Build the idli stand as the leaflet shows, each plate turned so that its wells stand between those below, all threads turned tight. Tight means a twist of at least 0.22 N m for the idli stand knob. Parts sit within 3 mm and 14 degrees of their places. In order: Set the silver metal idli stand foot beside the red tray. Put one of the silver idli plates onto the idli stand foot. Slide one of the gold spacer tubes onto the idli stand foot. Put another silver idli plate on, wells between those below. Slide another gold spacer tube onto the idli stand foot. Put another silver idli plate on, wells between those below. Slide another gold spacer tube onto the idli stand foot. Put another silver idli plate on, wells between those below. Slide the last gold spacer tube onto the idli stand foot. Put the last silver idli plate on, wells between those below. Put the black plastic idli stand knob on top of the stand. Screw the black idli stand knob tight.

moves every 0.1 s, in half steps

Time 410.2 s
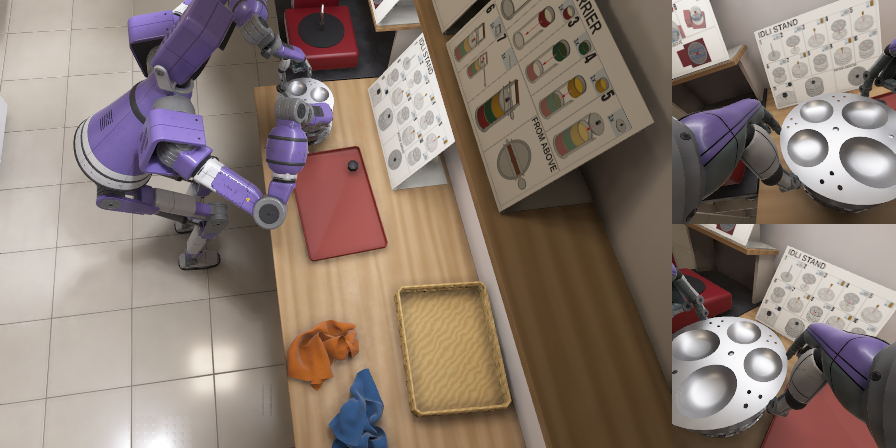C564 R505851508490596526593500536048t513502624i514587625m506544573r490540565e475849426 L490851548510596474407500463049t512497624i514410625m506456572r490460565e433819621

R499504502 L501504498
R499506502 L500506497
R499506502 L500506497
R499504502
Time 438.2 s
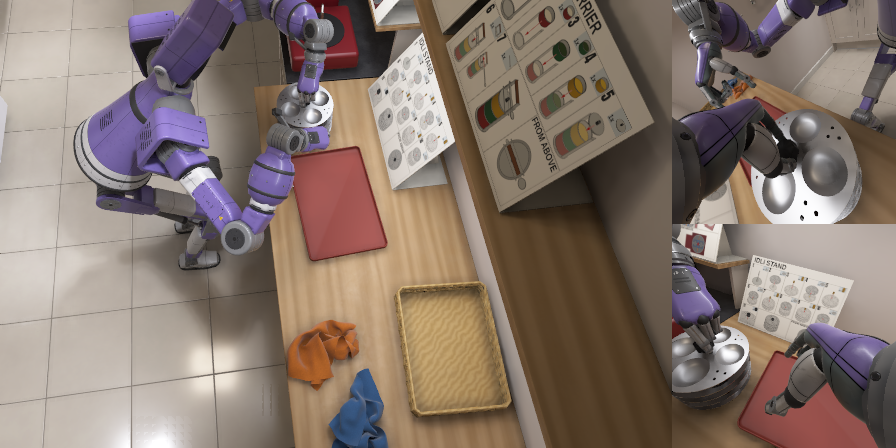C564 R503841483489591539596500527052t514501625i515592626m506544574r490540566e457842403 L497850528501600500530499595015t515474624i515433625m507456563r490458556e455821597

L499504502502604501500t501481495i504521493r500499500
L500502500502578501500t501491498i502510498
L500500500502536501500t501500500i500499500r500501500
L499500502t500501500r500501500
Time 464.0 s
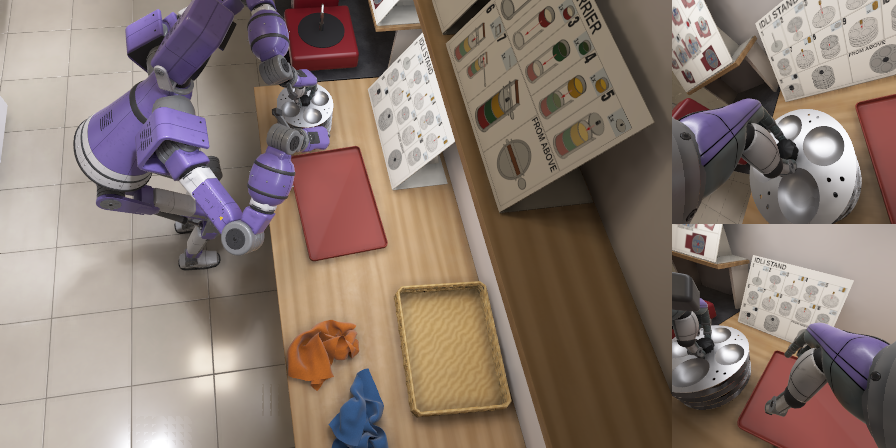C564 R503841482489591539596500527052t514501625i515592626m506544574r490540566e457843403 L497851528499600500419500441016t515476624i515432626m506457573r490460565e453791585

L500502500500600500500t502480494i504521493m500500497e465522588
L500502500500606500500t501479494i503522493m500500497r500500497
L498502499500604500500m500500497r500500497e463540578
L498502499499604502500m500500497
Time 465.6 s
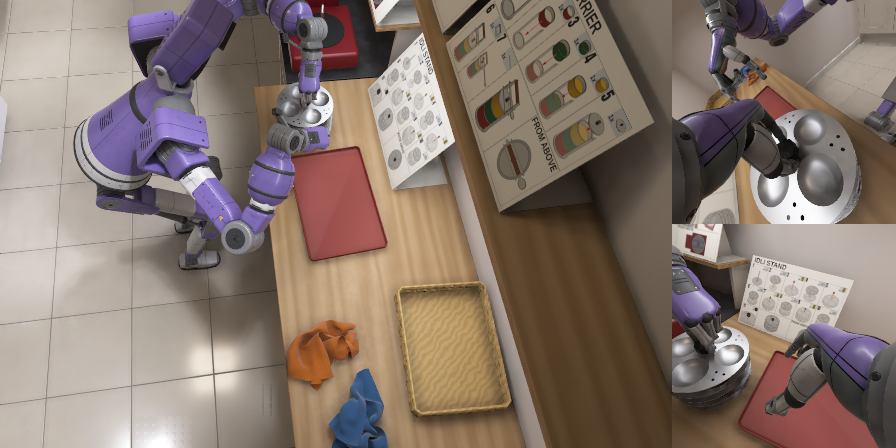C564 R503841483489591539596500527052t514501625i515592626m506544574r490540566e457843403 L497851528500600500502500600019t516477624i515430626m507456565r490458557e451819604

L500498500500472500500t499506500i500492499m500501504r500501503
L502500501500430500500i500494500m500500506r500501506e467476535
L499498502500404500500m500500506
L498498499500400500500t500501500m500500505r500500505
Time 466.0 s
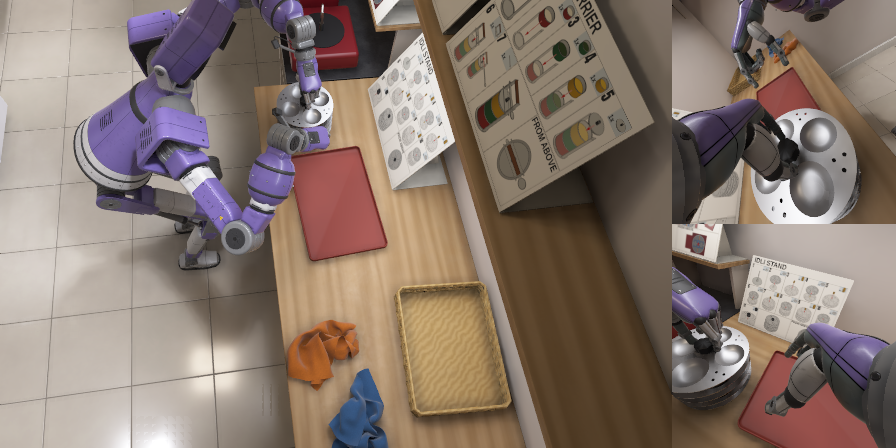C564 R503841483489591539596500527052t514501625i515592626m506544574r490540566e457843403 L497851529500600501459499591027t515482624i514423626m507457571r490460562e446814609

L500498497498404499500e478446508
L500498500498404499500r500500502
L500498500498402499500m500499501
L501500498500400500500r500500501
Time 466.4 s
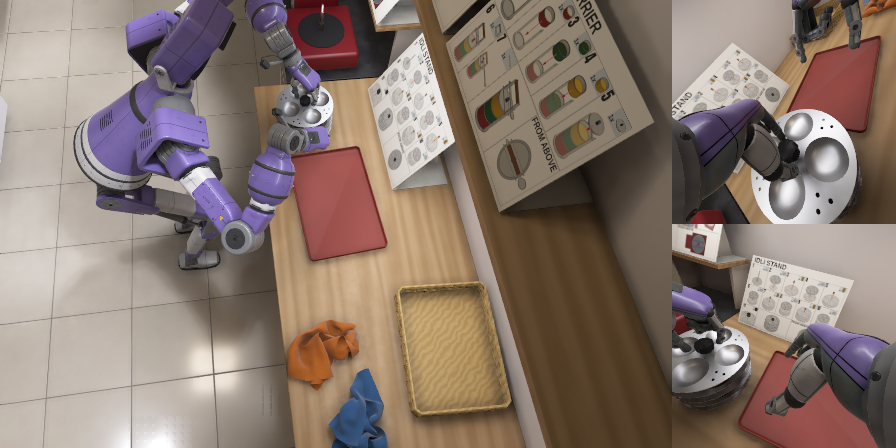C564 R502841483489591539596500527052t514501625i515592626m506544574r490540566e457843403 L497850529500600500409499541027t515483624i514424626m507457574r490459565e444803608

L501500498500396500500e533450433
L500498500500394500500
L500498500500394500500
L500500500502392501500e539472404
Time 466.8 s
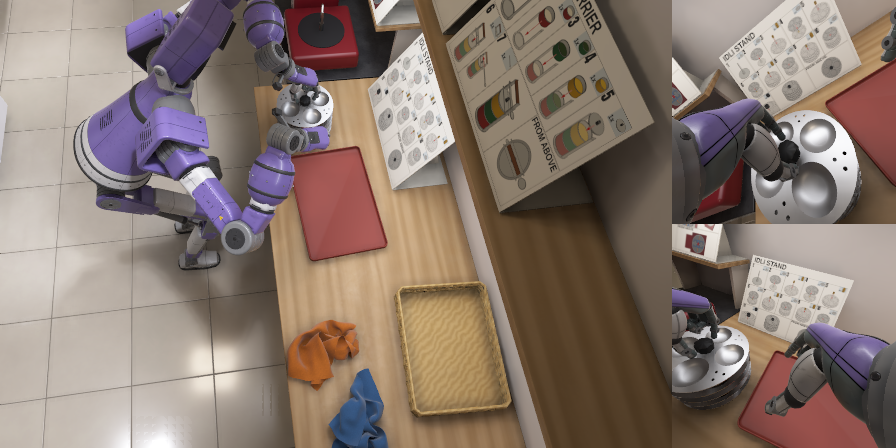C564 R502841483489591539596500527052t514501625i515592626m506544574r490540566e457842403 L497850529500600499407499464028t515483624i515423626m507456574r490459566e451794592

L498500499502404501500
L498498499503448500500
L497500500502482501500
hold
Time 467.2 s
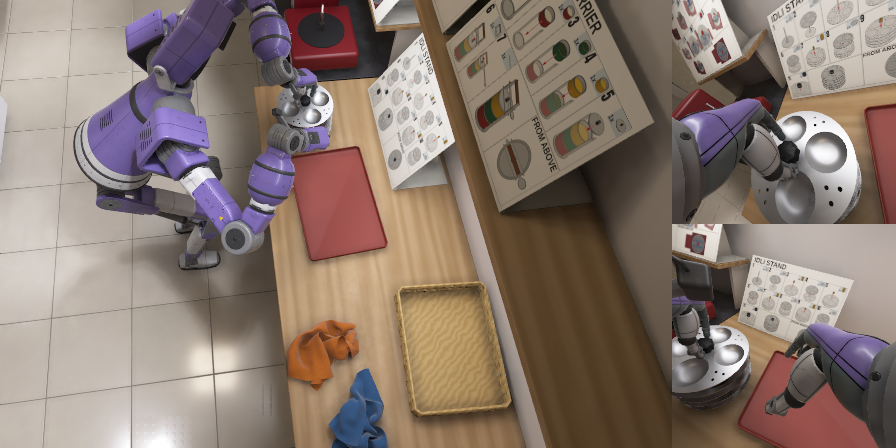C564 R503841483489591539596500527052t514501625i515592626m506544574r490540566e457842403 L497850529500600500432500427028t515483624i515423626m507456574r490459566e455792581

hold
hold
hold
hold
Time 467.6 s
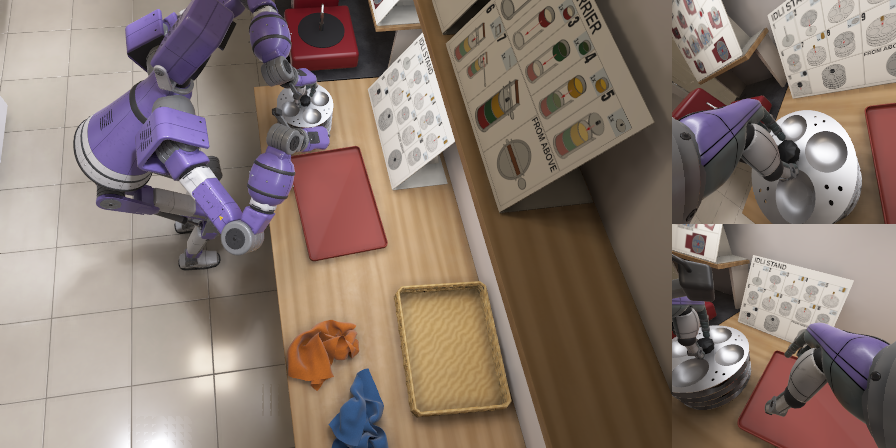C564 R503841483489591539596500527052t514501625i515592626m506544574r490540566e457842403 L497850529500600500432500427028t515483624i515423626m507456574r490459566e455792581

L500502500500536500500
L501502498500572500500e478506557
L502500501500584500500
L500498500500578500500t500497500i501505500
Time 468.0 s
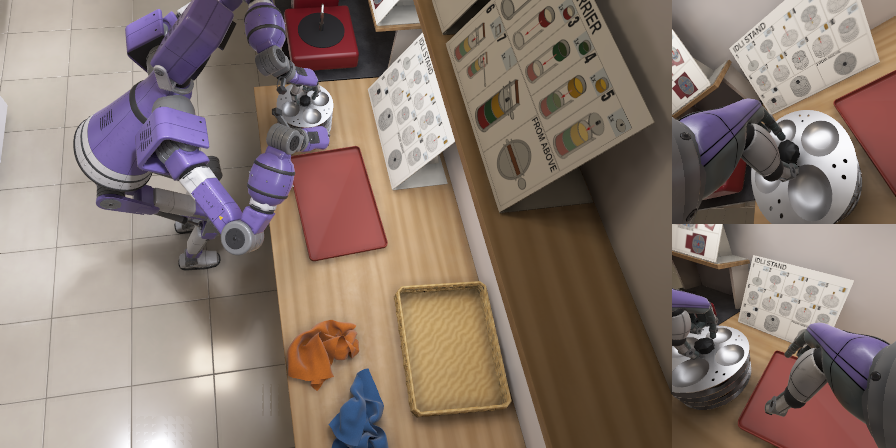C564 R502841483489591539596500527052t514501625i515592626m506544574r490540566e457842403 L497850529499600500405500468028t515483624i515424626m507456574r490459566e452794591

L500500500498548499500t500495500i501507500
L500502500498518499500t500495500i500507500
L500502500t500495500i500507500
L500502500t500496500i500507500
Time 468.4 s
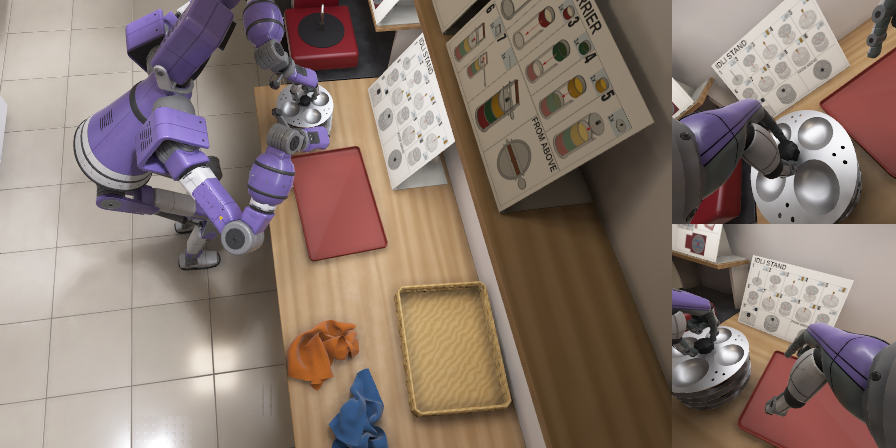C564 R503841482489591539596500527052t514501625i515592626m506544574r490540566e457842403 L497850528500600500401500483019t515478625i515431626m507456574r490459566e449796597

Lt499500500i500503499
Lt501485496i502516495m500500499r500500499
Lt503470489i505530487m500500497r500500497
Lt505459482i508539480
L498504499t504461483m500500497r500500497
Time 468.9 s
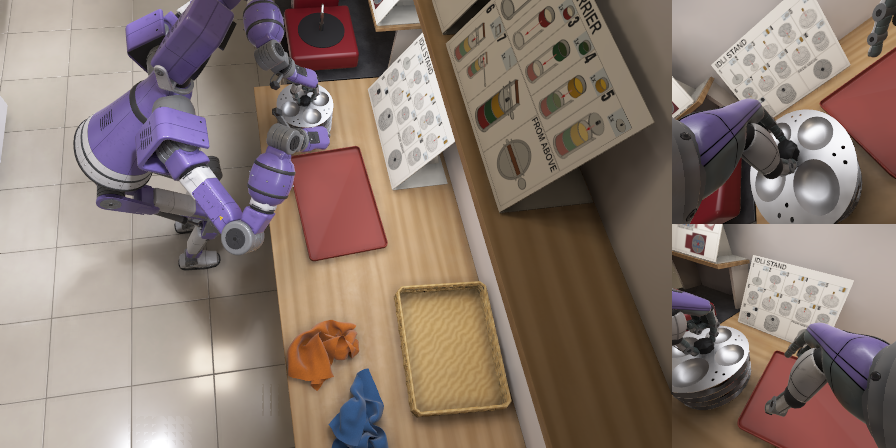C564 R503841483489591539596500527052t514501625i515592626m506544574r490540566e457842403 L497851529500600500402500483015t515475624i516434625m507456572r490459564e450797597

L500508500500504500500i507539480m500500497r500500497
L500508500502530501500m500500497e488508524
L500508500502558501500m500500497r500499497e478518542
L500508500500572503500e473530553
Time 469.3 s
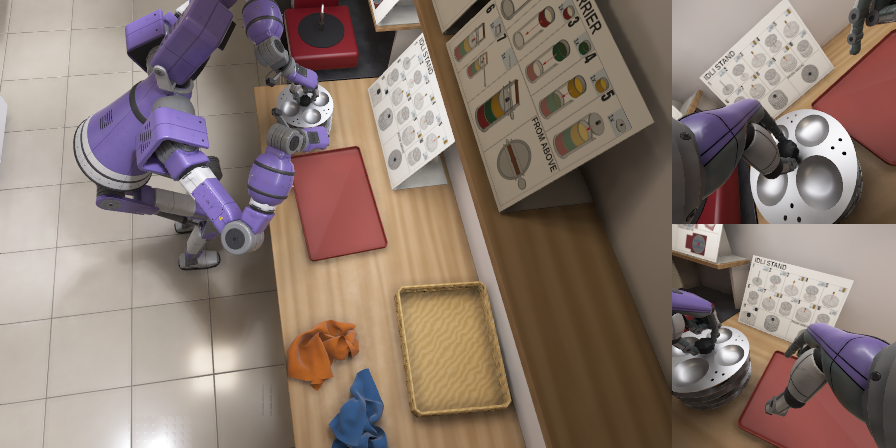C564 R502841483489591539596500527052t514501625i515592626m506544574r490540566e457843403 L497851528501600501400501504014t516474624i515434625m507456568r490459560e447798601

L500508500499576502500m500500497r500499497e476536547
L500508500499574502500e482538537
L498508499499576502500m500500497r500499497e485534530
L498508499499576502500e494536519
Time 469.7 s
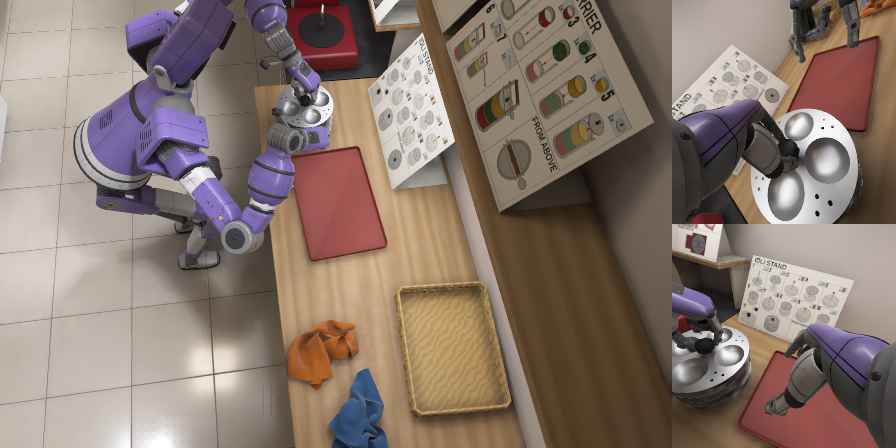C564 R502841483489591539596500527052t514501625i515592626m506544574r490540566e457843403 L497851529501600500417500556014t518474624i515434625m507456565r490458557e443805609

L498508499500570500500t500463484m500499498
L498508499500546500500
L498508499500518503500
hold
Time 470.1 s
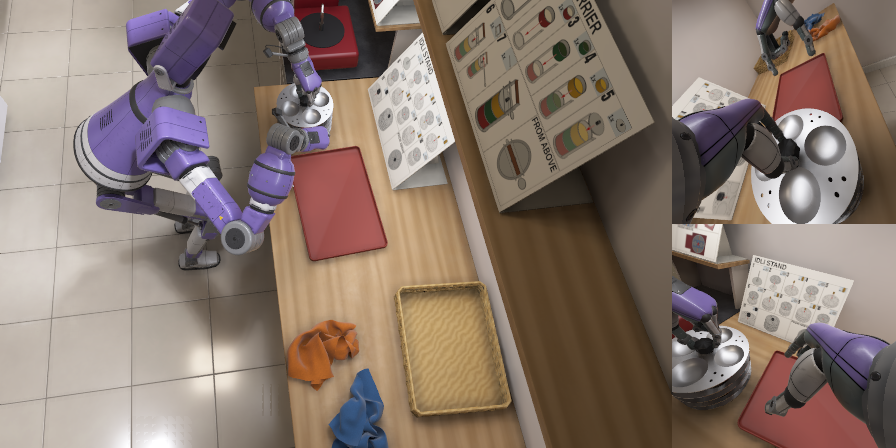C564 R503841483489591539596500527052t514501625i515592626m506544574r490540566e457842403 L498851529501600500440501580014t520474624i515434625m507455563r490457556e443810611

Lt497463484r500499500
hold
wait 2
L498508499502504501500
L498508499502510501500t496463484
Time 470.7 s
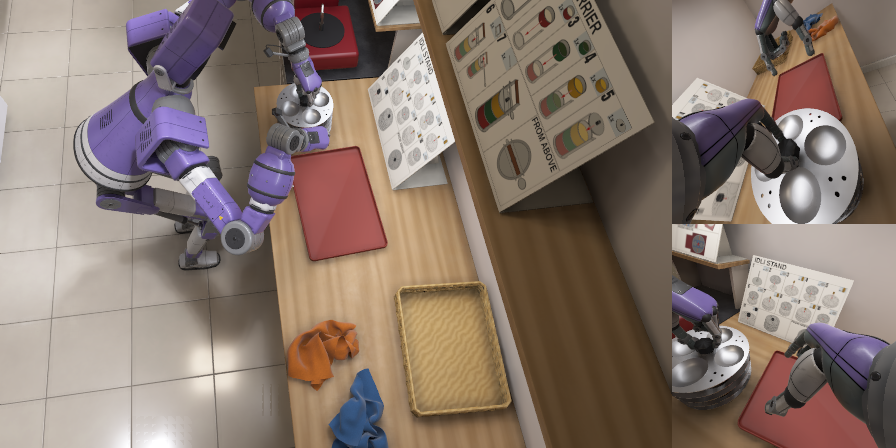C564 R502841483489591539596500527052t514501625i515592626m506544574r490540566e457842403 L498851529501600500441500581014t520474624i515434625m507455563r490456556e443810611

L497510497502530501500
L498510499500550503500
L498510499500560503500
L498510499502560501500
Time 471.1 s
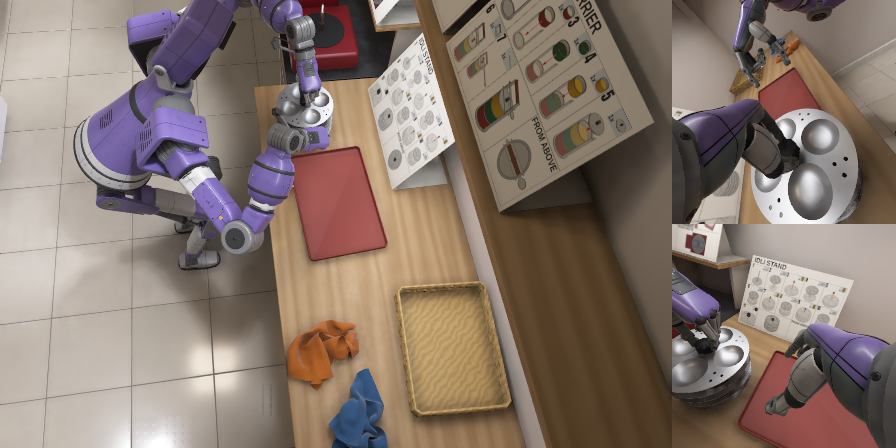C564 R502841483489591539596500527052t514501625i515592626m506544574r490540566e457842403 L498851528501600500472500596014t519474624i515434625m507455563r490456556e446814609

L497508500502540501500t495463483i508540479e514512486
hold
L497508500502506501500
hold
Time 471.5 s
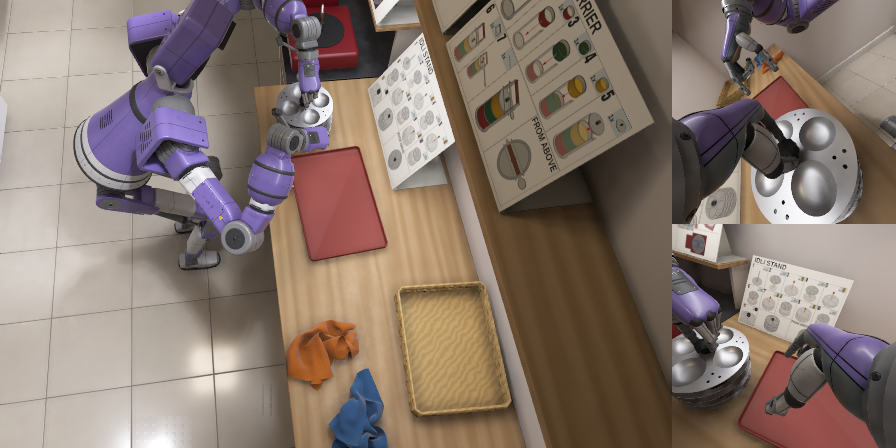C564 R502841483489591539596500527052t514501625i515592626m506544574r490540566e457842403 L497851528501600500483500599014t518474624i515433625m507455563r490456556e448816607

hold
Lt495463484
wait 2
L500510500502528501500
L500510500502556501500
L500508500502566501500t494463484i508541479
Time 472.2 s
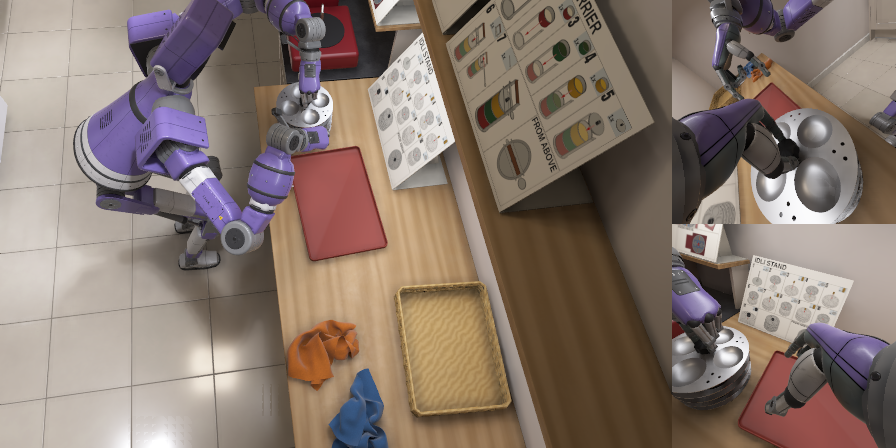C564 R502841483489591539596500527052t514501625i515592626m506544574r490540566e457842403 L497851528501600500502500600014t519473624i515433625m507455563r490456556e451818604

L497508500502564501500
L497508500502540501500e519502471
L500508500
L502508501502506501500
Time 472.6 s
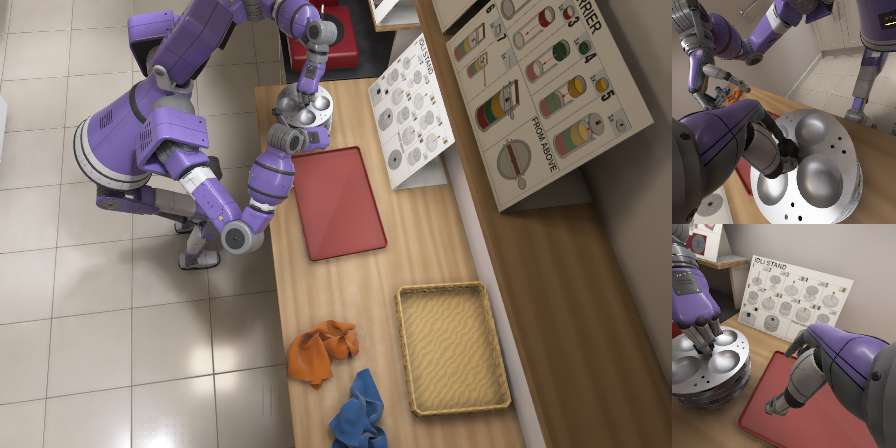C564 R502841483489591539596500527052t514501625i515592626m506544574r490540566e457842403 L497851528500600499530500595014t517474624i515433625m507455563r490456556e455819598

hold
hold
Lt494464484
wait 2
L502506501t496481494i504523492
L502504501t501500500i500501500
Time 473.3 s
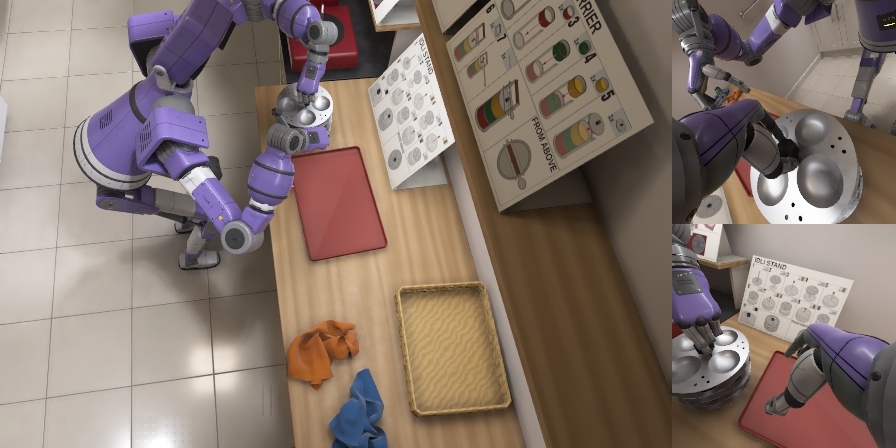C564 R502841483489591539596500527052t514501625i515592626m506544574r490540566e457842403 L497851528500600499531501595015t517474624i515433625m507455563r490456556e455819598

L502502501t500501500i500499500
L500500503t499501500i500498500
L499498502t498501500i500499500
Lt499501500i500499500
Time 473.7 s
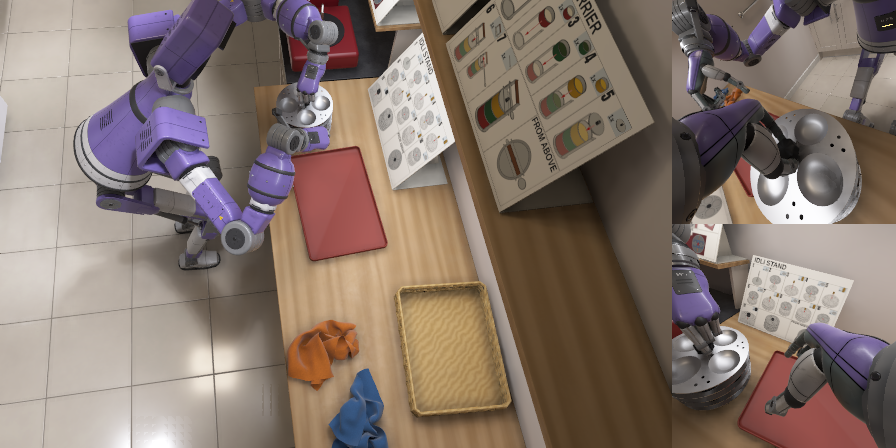C564 R503841483489591539596500527052t514501625i515592626m506544574r490540566e457842403 L497851528500600500532500595019t517476624i514430625m507455563r490456556e455819597

L500496500t499508500i501494500m500501503r500501503
L500494500t499504500i501495500m500501505r500501505
L500480500t499508500i501491500m499502507r500501505
L500464500500498500500t499510500i500489500m499501507r500501505
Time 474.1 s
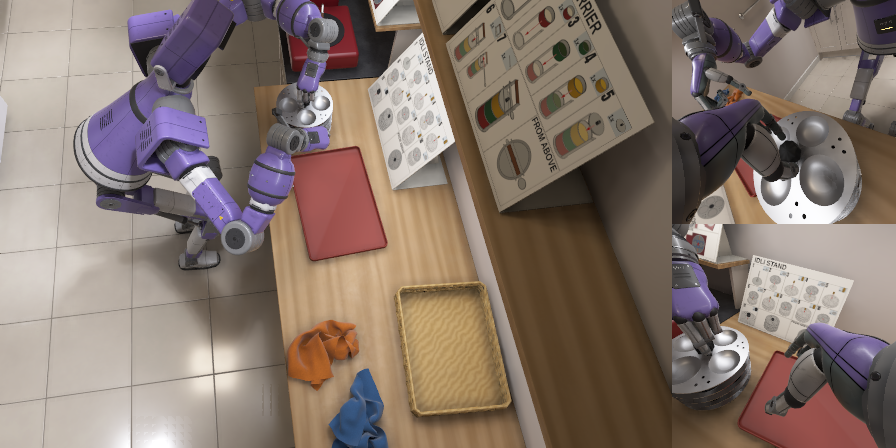C564 R503841483489591539596500527052t514501625i515592626m506544574r490540566e457842403 L497848528500600500532500595029t516483624i515422625m506457569r490458561e455818597

L495452503500494500500i500492500m500500505r500501504
L489448509500490500500m500499503r500502504
L481454516500482500500m500500502
L475466521500474500500e465476541
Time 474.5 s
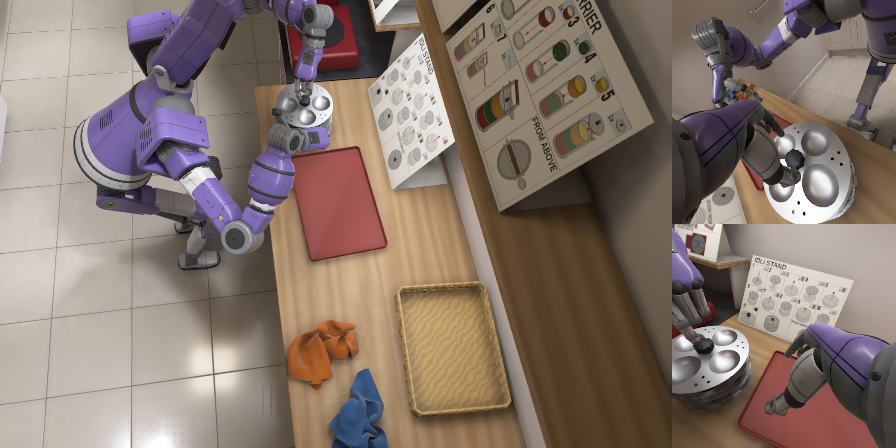C564 R503841483489591539596500527052t514501625i515592626m506544574r490540566e457842403 L494837531500600500521500598039t515491624i515416625m506457574r490460565e453813600

L471472525500468500500m500500501r500500501
L470474530500466500500
L470476530500468500500
L468476528499466502500
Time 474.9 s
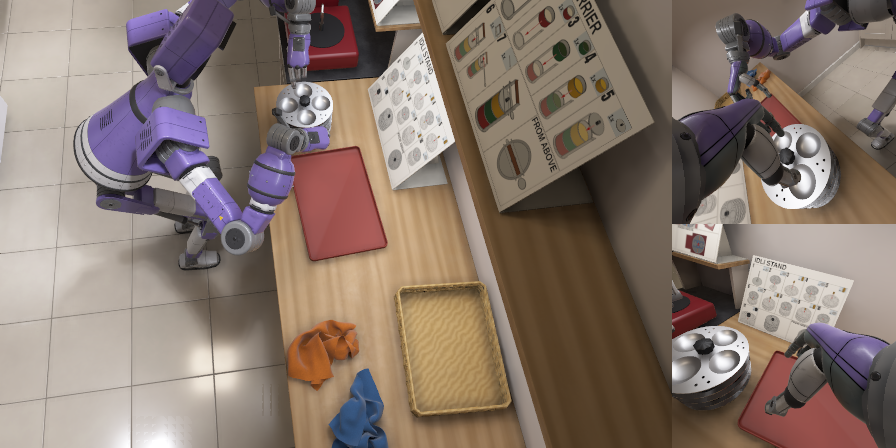C564 R503841483489591539596500527052t514501625i515592626m506544574r490540566e457842403 L488832537500600500496500600040t515491624i515416625m506457574r490460566e444809610

L470476527499468502500
L471476525500468500500
L478482520500474500500
L484488516500484500500e472490518
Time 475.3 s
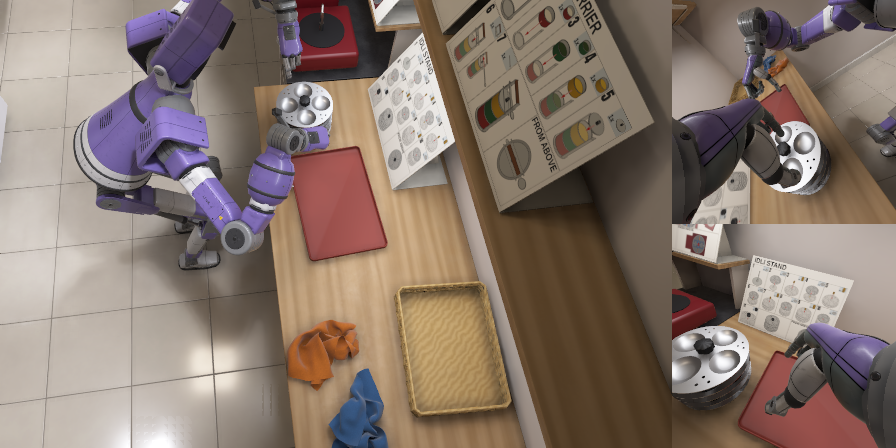C564 R502841483489591539596500527052t514501625i515592626m506544574r490540566e457842403 L482827542500600500475500597040t515491624i515416625m506456574r490460566e435806617

L491494508500492500500e482488509
Le495498503
hold
hold
